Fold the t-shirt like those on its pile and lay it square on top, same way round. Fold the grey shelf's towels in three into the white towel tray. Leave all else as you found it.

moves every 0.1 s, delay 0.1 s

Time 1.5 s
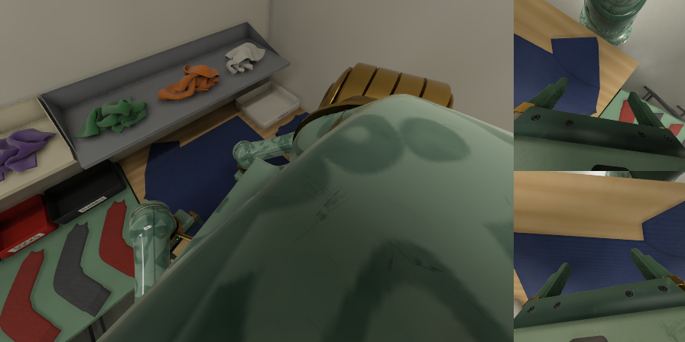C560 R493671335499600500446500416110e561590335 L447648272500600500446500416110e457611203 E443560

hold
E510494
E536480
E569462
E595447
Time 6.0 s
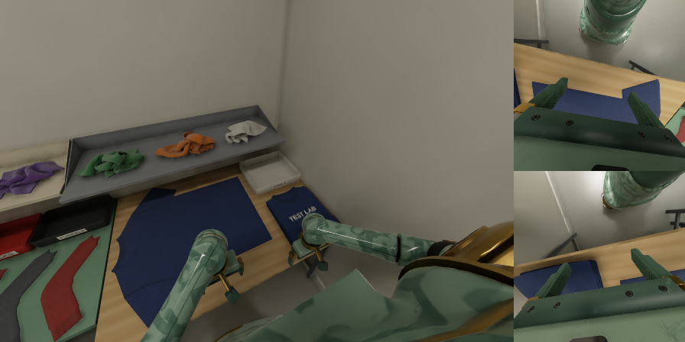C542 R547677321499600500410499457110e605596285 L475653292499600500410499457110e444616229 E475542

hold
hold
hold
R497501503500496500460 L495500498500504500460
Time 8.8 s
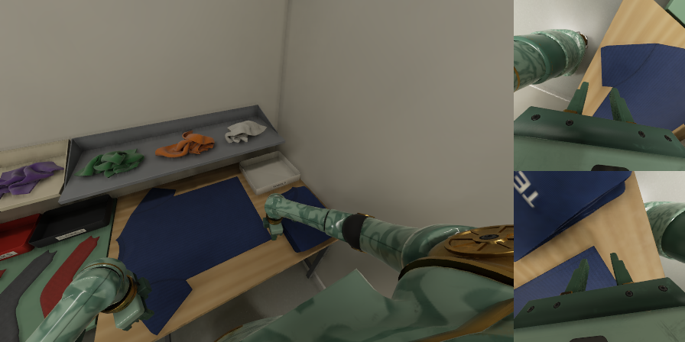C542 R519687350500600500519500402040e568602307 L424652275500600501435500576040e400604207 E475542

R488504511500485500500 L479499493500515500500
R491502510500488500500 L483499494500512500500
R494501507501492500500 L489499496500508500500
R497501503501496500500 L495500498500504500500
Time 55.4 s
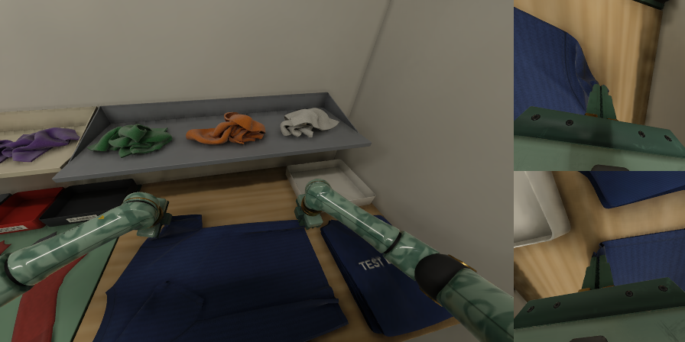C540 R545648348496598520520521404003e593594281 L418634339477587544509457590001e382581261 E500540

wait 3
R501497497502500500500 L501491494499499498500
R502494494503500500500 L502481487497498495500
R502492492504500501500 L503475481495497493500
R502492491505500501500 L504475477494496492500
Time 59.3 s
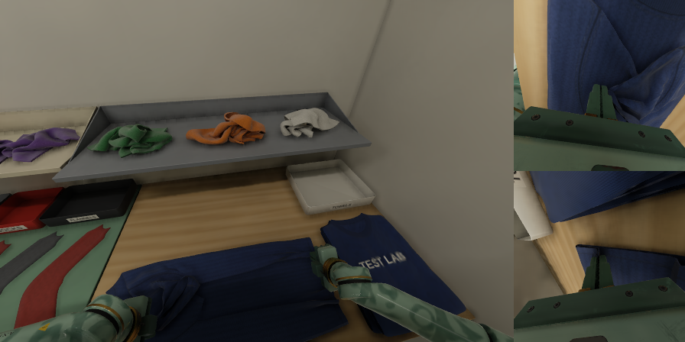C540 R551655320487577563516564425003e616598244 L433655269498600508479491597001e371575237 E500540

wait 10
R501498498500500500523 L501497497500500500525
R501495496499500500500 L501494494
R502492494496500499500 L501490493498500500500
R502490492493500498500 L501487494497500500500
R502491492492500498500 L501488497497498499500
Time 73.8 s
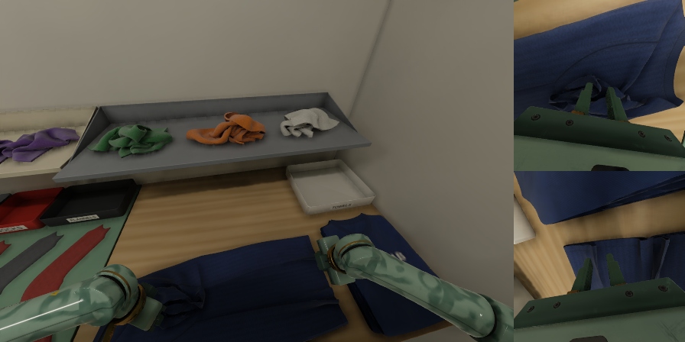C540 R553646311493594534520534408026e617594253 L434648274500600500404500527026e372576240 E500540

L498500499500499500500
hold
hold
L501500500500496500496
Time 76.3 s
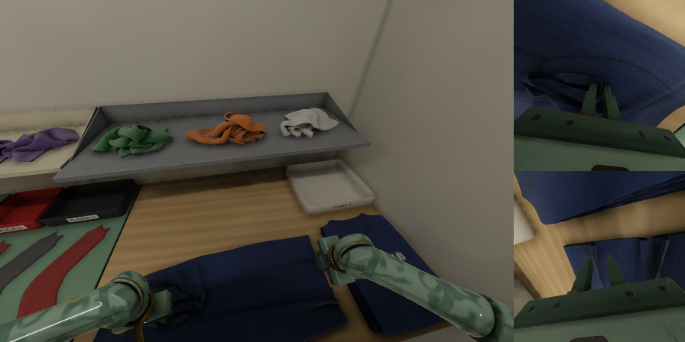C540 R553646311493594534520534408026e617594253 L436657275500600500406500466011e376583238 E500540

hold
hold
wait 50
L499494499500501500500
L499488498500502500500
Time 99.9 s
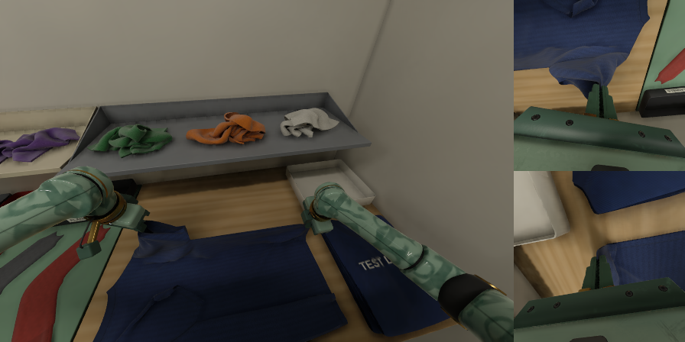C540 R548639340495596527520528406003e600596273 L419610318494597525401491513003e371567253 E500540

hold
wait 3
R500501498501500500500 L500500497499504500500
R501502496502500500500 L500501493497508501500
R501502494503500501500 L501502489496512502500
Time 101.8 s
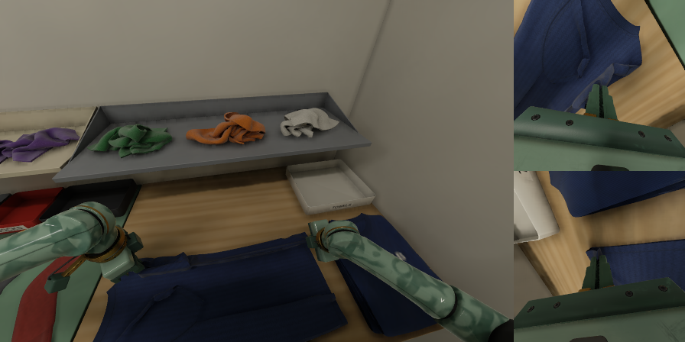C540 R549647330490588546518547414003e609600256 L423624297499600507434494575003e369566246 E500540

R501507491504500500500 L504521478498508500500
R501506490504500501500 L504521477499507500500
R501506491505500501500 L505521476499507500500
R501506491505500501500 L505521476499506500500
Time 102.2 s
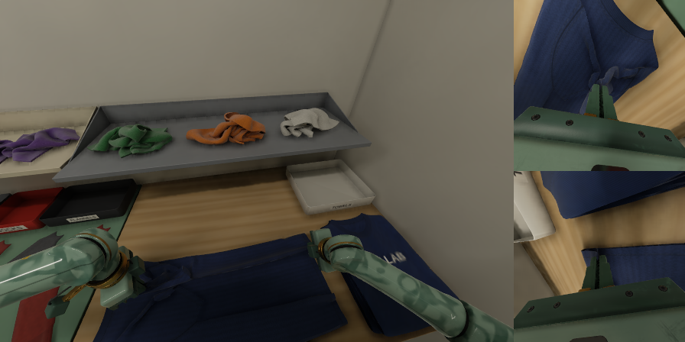C540 R549650325489585552517553417003e611600251 L425635286499600505445496584003e369567241 E500540

R501506491504500501500 L505522477499505500500
R502506491505500501500 L505522478499504500500
R501506491505500501500 L505521477499503500500
R501506491505500501500 L504520477500503500500
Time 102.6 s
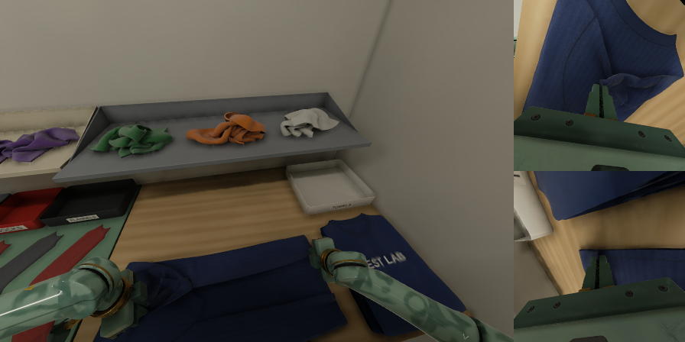C540 R550653322488581558516559421003e613601246 L427644276500600503451497587003e369569238 E500540

R501506491505500501500 L504520478
R501504493504500501500 L504516483500502500500
R501503495 L503511488
R501501498501500500500 L501505494
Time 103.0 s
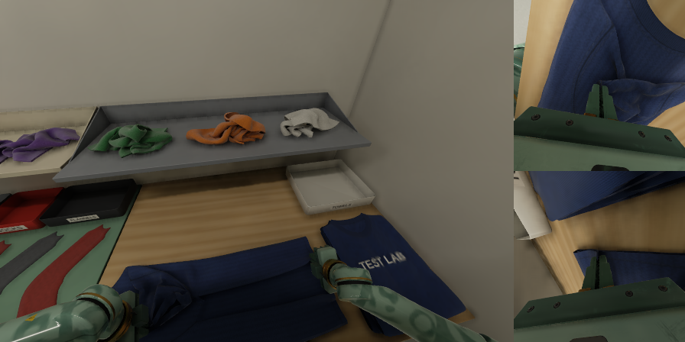C540 R550655319487577562516564425003e614601241 L429652268500600503455497589003e370572234 E500540

hold
hold
R500500500 L500500500
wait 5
R500497503499500500500 L498493507500498500500
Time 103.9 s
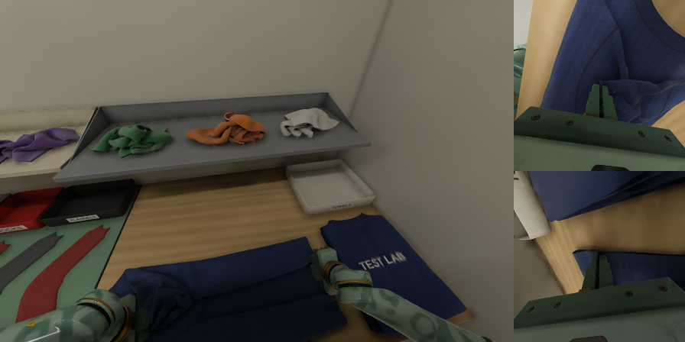C540 R551656318487577563516564425003e614601240 L429653267500600503455497589003e370572233 E500540

R499493506497500499500 L497485514500496500500
R498490509494500499500 L496478521499493500500
R498489510493500499500 L496474526499492500500
R498488511493500499500 L495472528499491500500
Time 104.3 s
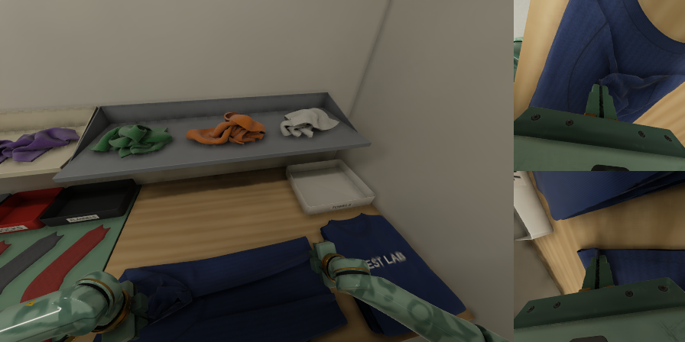C540 R550653321488580558516559421003e613601243 L428646274499600502448498585003e369570236 E500540

R499488512493500498500 L495472527498491500500e499497511
R498488512493500498500 L495472527499491499500e501498511
R498489512493500499500 L495472527499491499500
R499489513493500499500 L495470527501490500495
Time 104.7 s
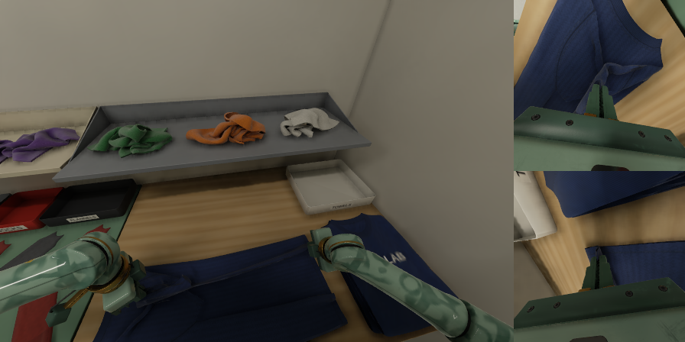C540 R549647326490586550518551416003e611600251 L426634286500600501437499578003e369569241 E500540

R499488514493500498500 L496469528503488500500
R498487514492500498500 L495467528505485500500
R498486514492500499500 L495464528506484500500
R498487514493500499500 L495465528506484500500
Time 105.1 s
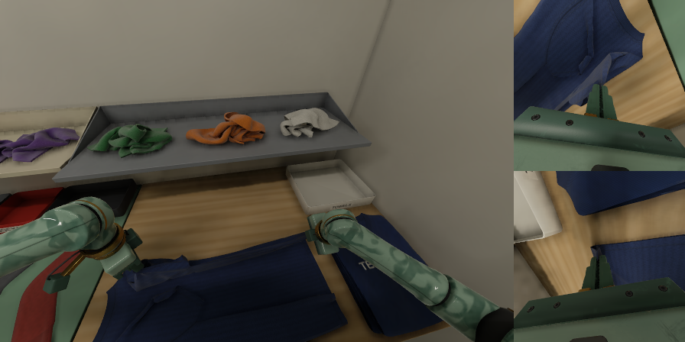C540 R548642332492591540519540411003e607599261 L423620298500600506423496564002e369566246 E500540

R498489514493500498500 L495469528506485500500
R498491514492500498500 L495476527507485500500
R498494514492500498500 L495484527508485500500
R499499514493500498500 L494495528510486500500
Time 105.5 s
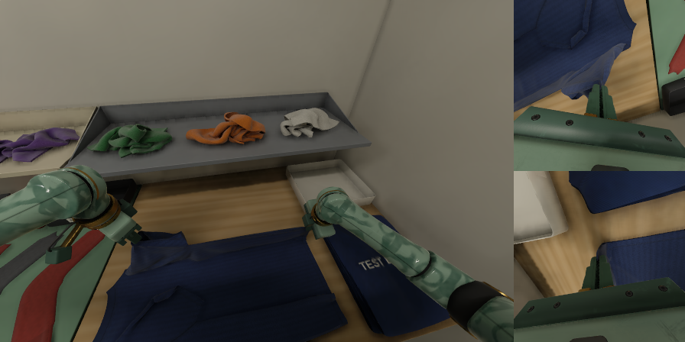C540 R547638338494596529520530407003e602597270 L421608310497599515410491544002e370564252 E500540

R499502513493500499500 L494504528513489499500
R498505513493500499500 L495511527514491499500
R498507513493500498500 L494516527515491500500e505519494
R498508513493500498500 L494519528515490500500
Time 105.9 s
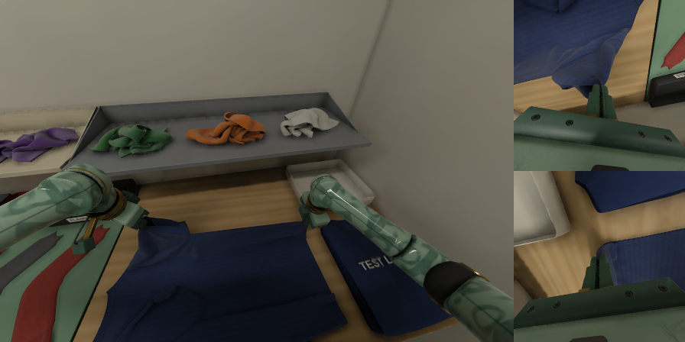C540 R547640344496598518521519404003e596595278 L419610322494595532405486526002e372567254 E500540

R498508512493500498500 L494521528515491500500
R499507511494500499500 L495522527513495501500
R498507510495501499500 L494524527510498501500
R498508509496501499500 L494527527509500502500
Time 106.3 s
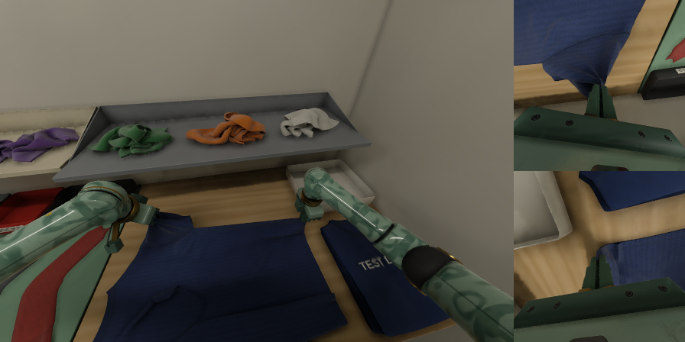C540 R546643349498600508521508403003e589593285 L416619334490587548403482513002e375576252 E500540

R498508509496500499500 L493530527509500502500
R499507508495500499500 L493530527509501502500
R499507508496500499500 L494530526508501502500
R499508508496500499500 L494530526505502503500
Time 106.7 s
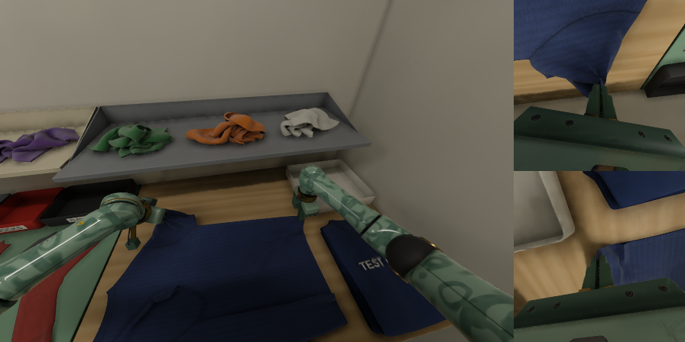C540 R545647353500600501520501402003e582591289 L413632346488581558403478510002e380584253 E500540

R498507508497500499500 L494530525503503503500
R498507508497500499500 L494530525502503503500
R499507507497500499500 L494530525502503503500
R499506506497500499500 L494529525502504503500
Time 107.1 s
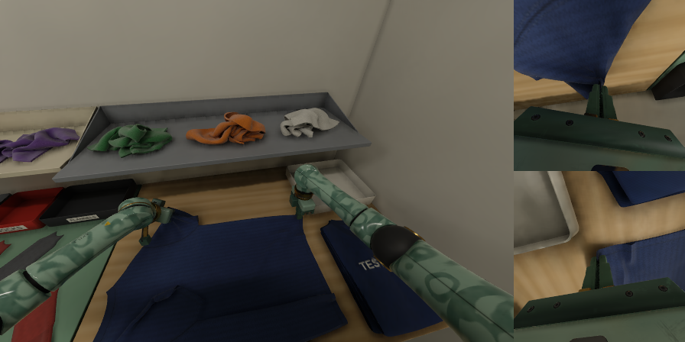C540 R544650357501600495520495402003e575588293 L410645358487578561404474512002e387591258 E500540

R499505506497500499500 L495528524501504503500
R499504504 L496523519500503503500
R500502502 L497516514500502503500
L498507507
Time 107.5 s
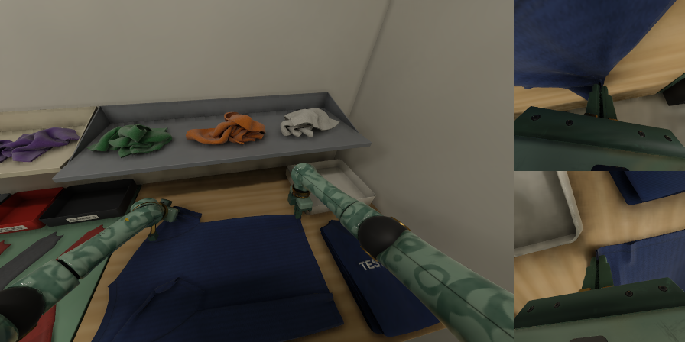C540 R544652359502600492520491402003e568584296 L408655366487577563406471516002e395594265 E500540

R500499500500500500500 L499502501
hold
hold
hold
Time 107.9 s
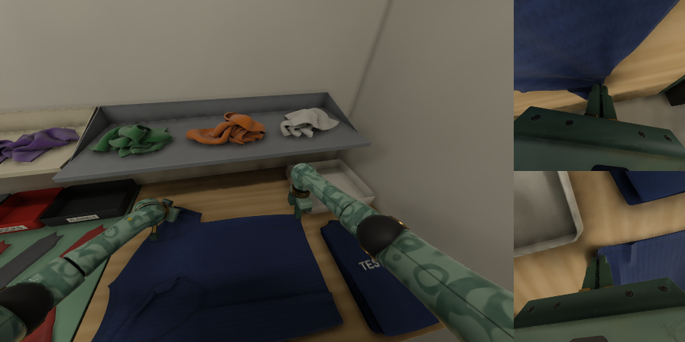C540 R544653359502600492520491402003e567584297 L408657368487577563406470517002e397594267 E500540

hold
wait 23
L500499500500500500538
L500495500
L500490500499501502500
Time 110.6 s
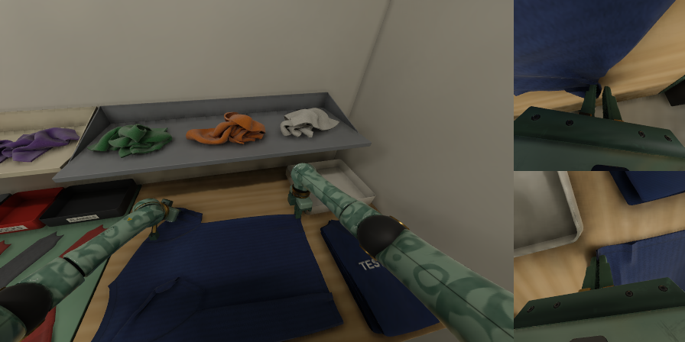C540 R544653359502600492520491402003e567584297 L408656368487577563406470517028e397594267 E500540

L500487500497504506500
L501487500494506510500
L502490500493508513500
L503492500492508513500
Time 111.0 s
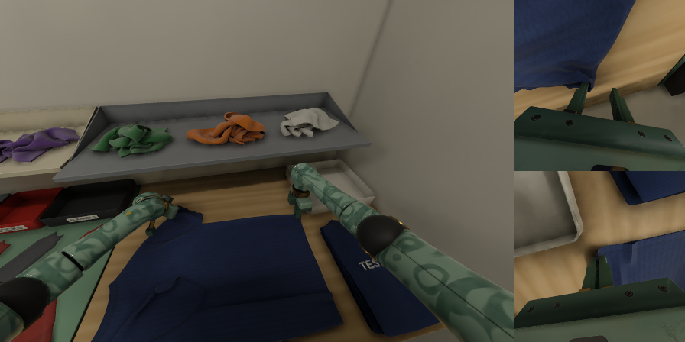C540 R544653359502600492520491402003e567584297 L408651368482579559411461525040e396592268 E500540

L503493500492508513500
L502495500493508512500
L502497500492509510500
L503499500491511508500
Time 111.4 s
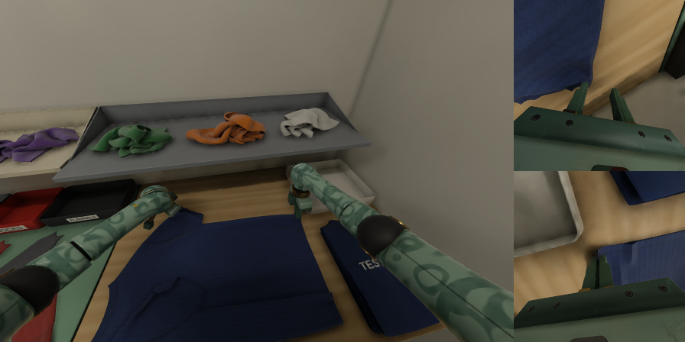C540 R544653359502600492520491402003e567584297 L409649368474581553424450541040e398590273 E500540

L503499501491513507500
L503500500492513506500
L503499500492513506500
L503500500491513506500
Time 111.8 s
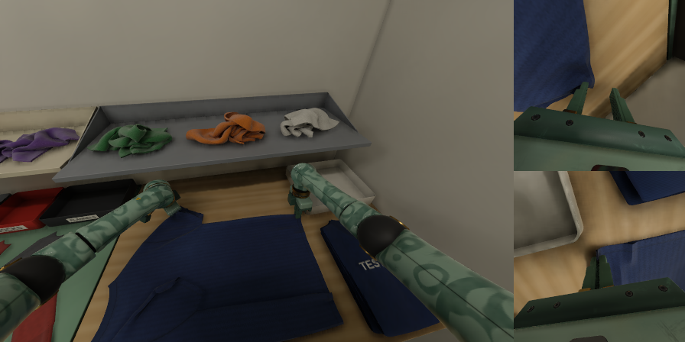C540 R544653359502600492520491402003e567584297 L410649369475585546438449560040e399588276 E500540

L503499500491513507500
L502500500491513507500
L502499500492512506500
L502499500492512506500
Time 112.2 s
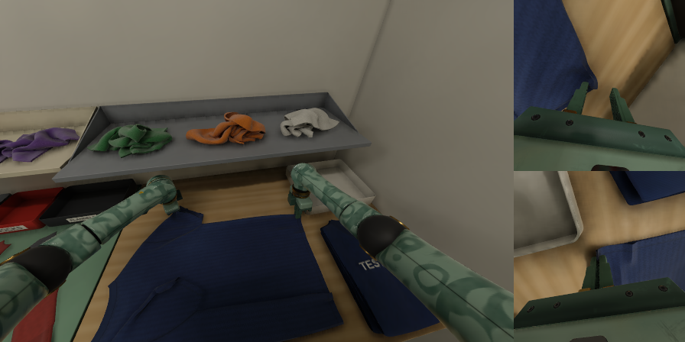C540 R544653359502600492520491402003e567584297 L411649369475588540455453576040e401586280 E500540

L502500500491513506500
L502500501491513506500
L503499501491513507500
L502499500492512507500
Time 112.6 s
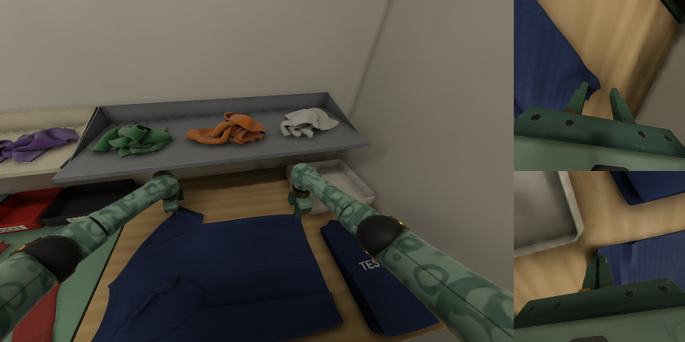C540 R544653359502600492520491402003e567584297 L412649369474591532477462589040e404584284 E500540

L502499500492512506500
L501499500491513506500
L501499500491513507500
L502500500491513506500
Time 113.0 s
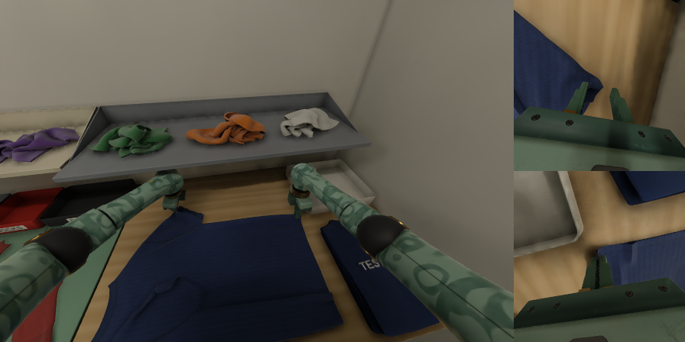C540 R544653359502600492520491402003e567584297 L413649370471592526498473596040e408582288 E500540

L501499501492513506500
L501499501492513506500
L501499501491512507500
L502499501492512506500
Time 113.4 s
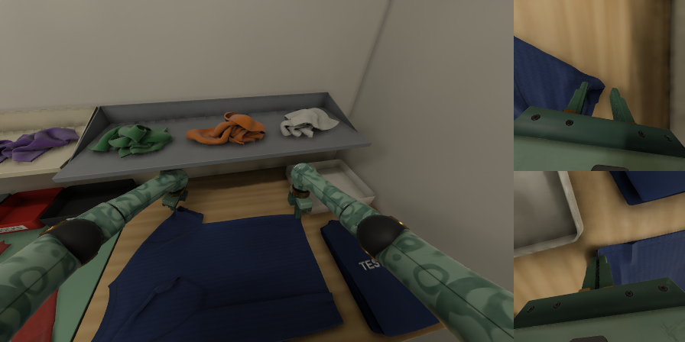C540 R544653359502600492520491402003e567584297 L413649370467592521516484597040e412581291 E500540

L501499500494510505500
L500499500496507504500
L500499500497503502500
hold
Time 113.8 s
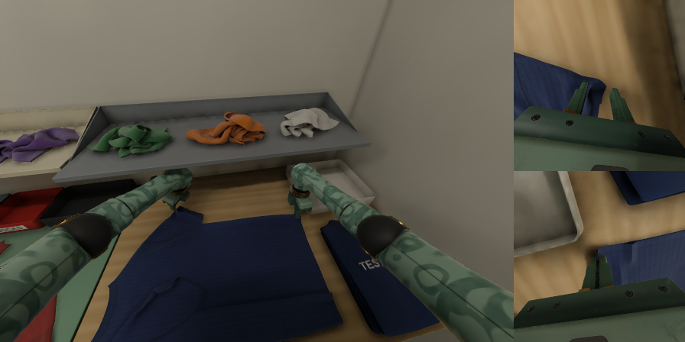C540 R544653359502600492520491402003e567584297 L413649370463591516532496595040e417579294 E500540

L500500500500500500500
hold
hold
L501501496500501499500
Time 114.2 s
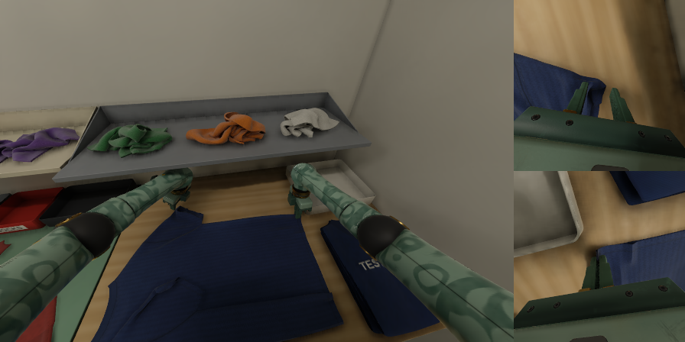C540 R544653359502600492520491402003e567584297 L413649371463591516532497595040e417579294 E500540

L503503493499502498500
L504506492498503497500
L505508492497503496500
L505508493497503496500
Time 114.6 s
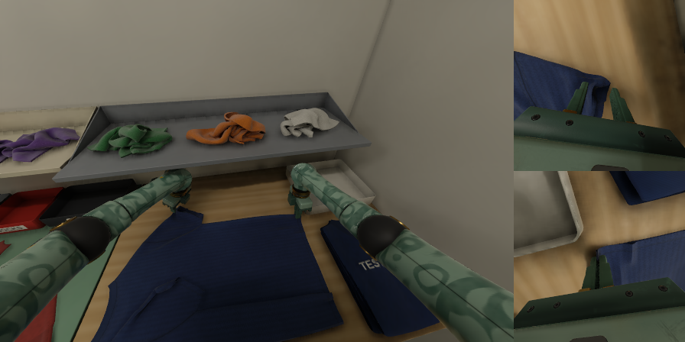C540 R544653359502600492520491402003e567584297 L415651368466593515535498594040e415580293 E500540

L504509494497504496500
L502510496497503497500
L501510497
L501510499
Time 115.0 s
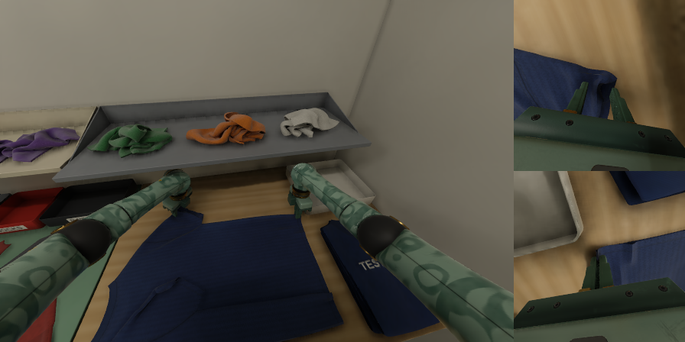C540 R544653359502600492520491402003e567584297 L416655366471595512539500592040e415582292 E500540

L500510499500501500500
L500508500
L500506500500500500500
hold
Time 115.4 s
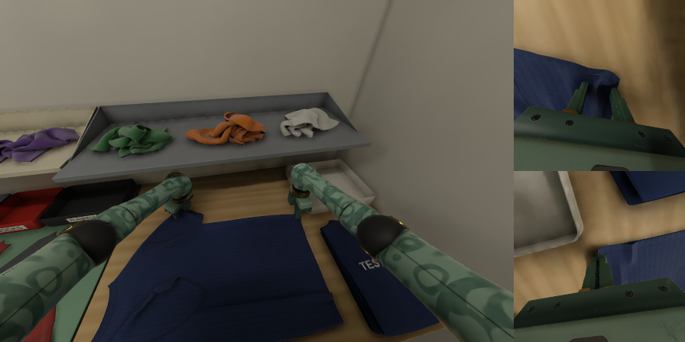C540 R544653359502600492520491402003e567584297 L416659366472595512539500592041e418583292 E500540

hold
hold
R500500500
L500502500500500500490
L500502500500500500490
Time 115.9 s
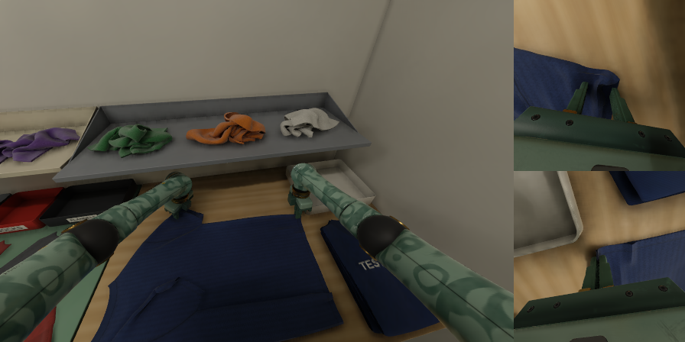C540 R544653359502600492520491402003e567584297 L416659366471595512539500592041e419583293 E500540

L500502500501500500490
L500502499501500499490
L500502499500500499490
L500503500500500500490
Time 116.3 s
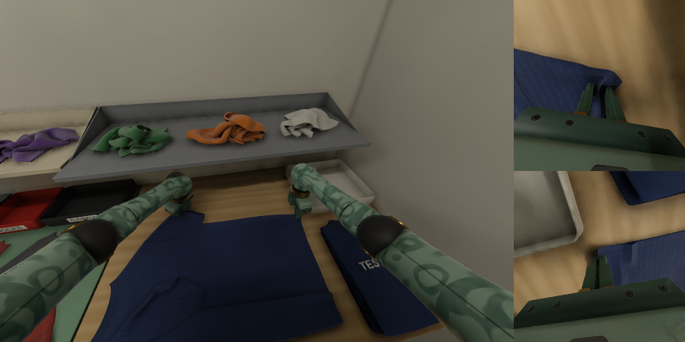C540 R544653359502600492520491402003e567584297 L416659366471595512539500592021e418583293 E500540

L501502500500500500493
L501502500501500500494
hold
hold
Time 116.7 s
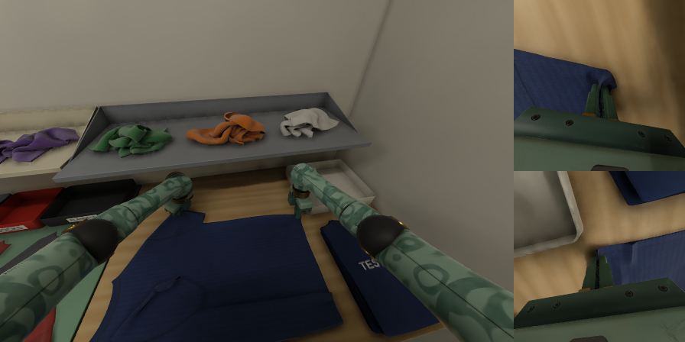C540 R544653359502600492520491402003e567584297 L416659366471595512539500592005e419583293 E500540

hold
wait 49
R500499499501500500500 L501499496503499500500
R500498498503500500500 L501494491508497501500e472503486
R501496496504500501500 L501488486512495502500
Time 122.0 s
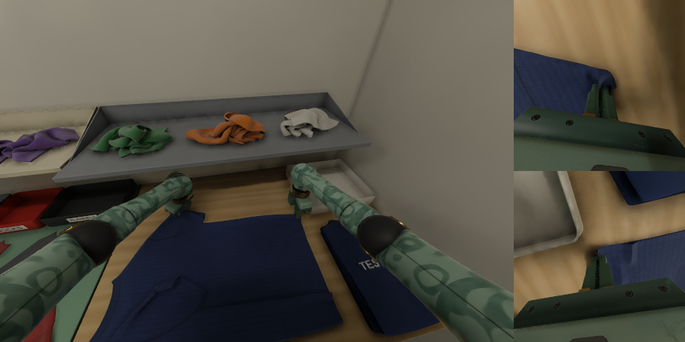C540 R544653359502600492520492402003e568584296 L416659366471595514539498592004e417583291 E500540

R501495494505500501500 L503484482514495502500
R502495493505500501500 L504483480513495500500
R502495492505500501500 L504482480512495498500
R501494492505500502500 L504481479510496496500
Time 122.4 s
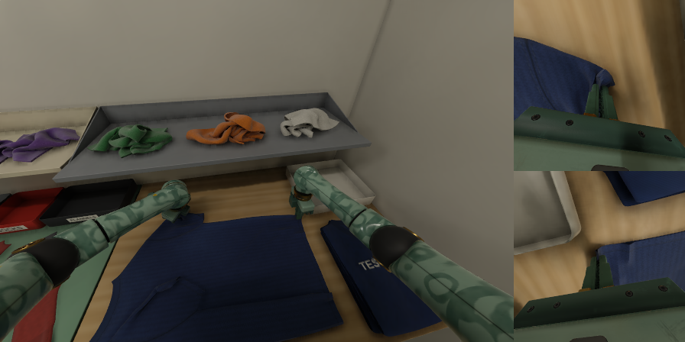C540 R544651357501600499520499402003e575588293 L418653359468590529533482593004e402585282 E500540

R501493491505500502500 L503481477508497494500
R502492489505500501500 L503481476507497492500
R502492489505500501500 L502480476506497492500
R502492489505500501500 L502480476506497492500
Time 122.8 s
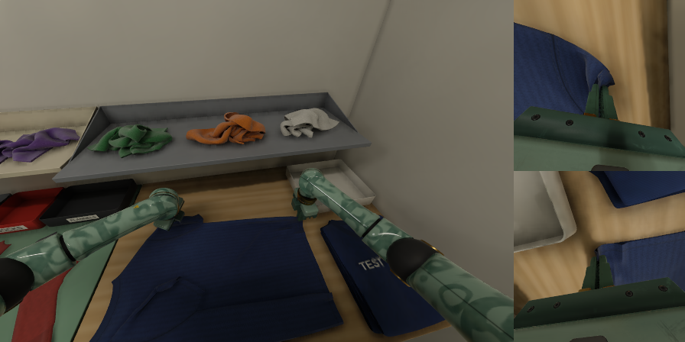C540 R545648353499600507520507402003e583592287 L419645349473588540526467591004e390583272 E500540

R502493489505500501500 L503480476505497493500
R502492489506500501500 L503480474501497493500
R502492488507500502500 L503479474497498493500
R502493488507500502500 L503479474494498492500
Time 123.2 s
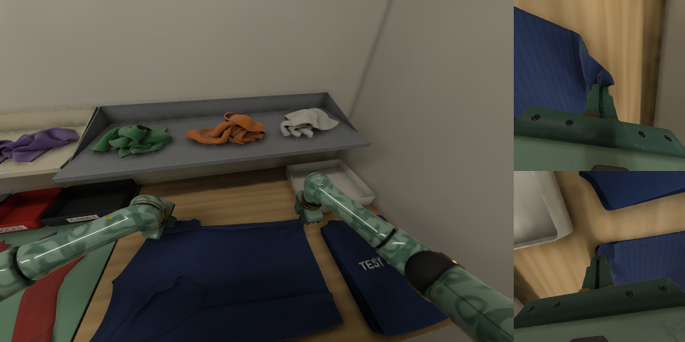C540 R546645349497599516520516403003e591594282 L421637339481588544518459589004e381578263 E500540

R502493488508499502500 L503480473494498492500
R502494487508500501500 L504484473494498493500
R502496486507500501500 L504489472493498493500
R502500486507500502500 L504498472493498495500
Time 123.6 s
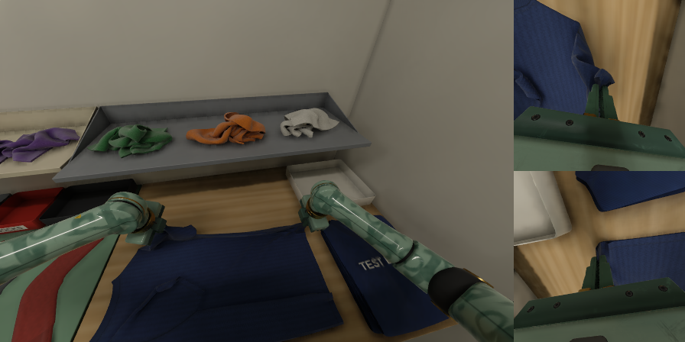C540 R547642343495596527520528406003e598596275 L422629327490592537511464593004e375571258 E500540

R502503486507500502500e511508479 L503506472493498497500
R502507486507500502500 L504513471493498498500
R502509485507500501500 L504517471493498498500
R502510485506500501500 L504519472493499498500
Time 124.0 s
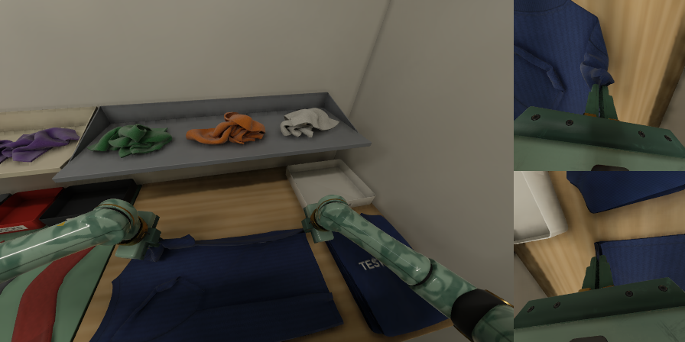C540 R547642338493593536519537409003e603599266 L424630317494596529506472596004e372569254 E500540

R502510485506500501500 L504518472494499499500
R503509486507500501500 L504518473496499499500
R502509486507500502500 L504518474
R502509486507499502500 L505518475498500499500
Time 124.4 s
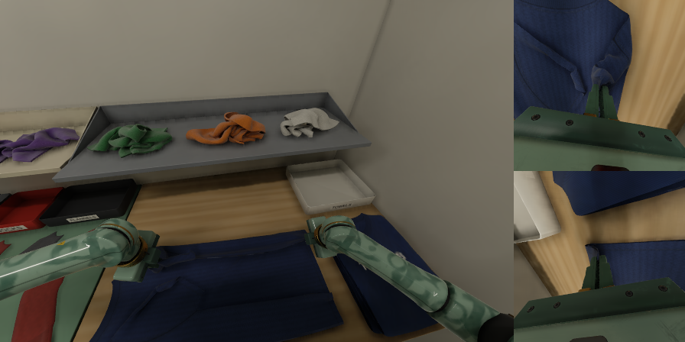C540 R548647331491588546518547414003e607600257 L426639303496598520504480598004e372570250 E500540

R502509487507499501500 L505518475
R502509487507500501500 L504519476499500500500
R501509486506500502500 L504518476
R502509486506500501500 L504517475501500500500
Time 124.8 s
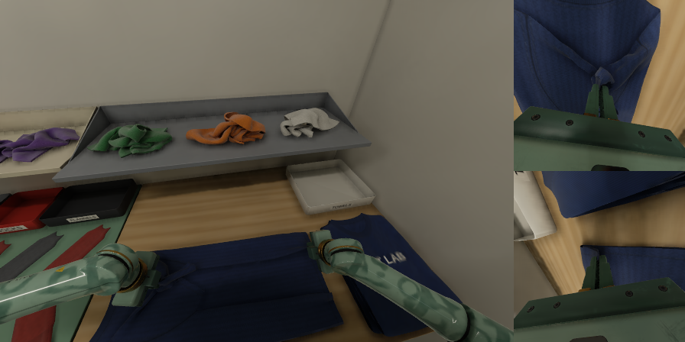C540 R549651325489583555517556419003e611601249 L428647293496598518504482598004e371571246 E500540

R502509486506500501500 L504516475502500501500
R502507489505500501500 L503513480
R502505492504500501500 L502508487501500500500
L501504493
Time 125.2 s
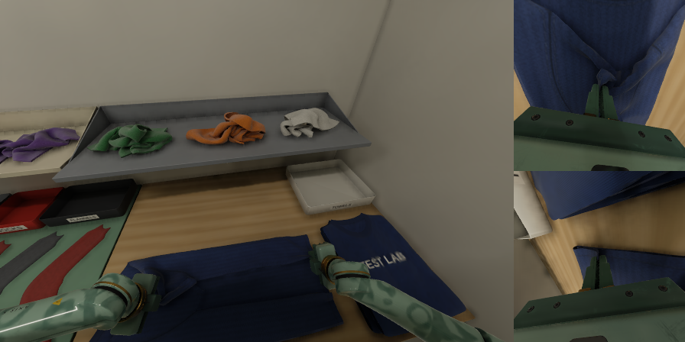C540 R550654320487578561516562423003e613601242 L429653284496598519504481598004e372574242 E500540

hold
hold
R500500500
hold
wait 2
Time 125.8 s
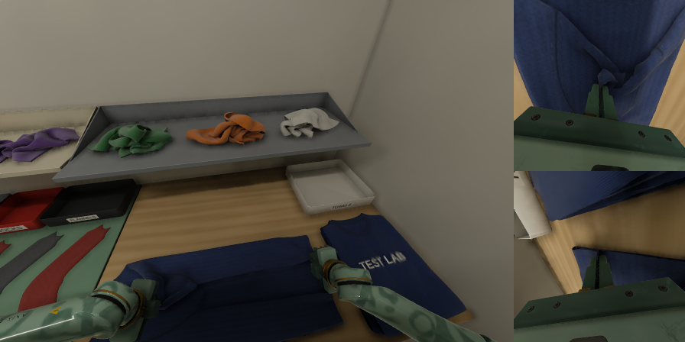C540 R550655319487577563516564425003e614601240 L430655281496598520504480598004e371574241 E500540

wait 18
R500498499500500500523 L501498497500500500526
R501496497 L502497494498500500500
R501494495498500499500 L503497491495500499500
R501492493495500499500 L505497489493500498500
R502491493493501499500 L505497487493500499500
